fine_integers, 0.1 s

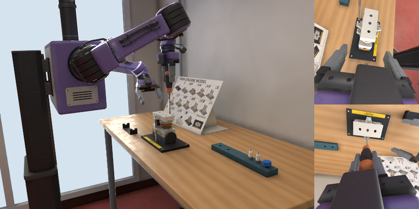R 463 -21 298, 0 -1 -100, -29 96 -1, 29. L 429 101 186, -1 -71 -71, -100 2 0, 94. Base. Camera -106 -1070 416, 43 88 -19, 90 -44 -4
46335,-2074,29759,4629,-31067,96,2887,42937,10114,18571,17438,-17731,7202,9351,0,0,0

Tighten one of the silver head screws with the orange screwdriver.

46365,-2064,29254,4627,-31073,102,143,42938,10127,18571,17438,-17731,7205,9351,-9,0,2
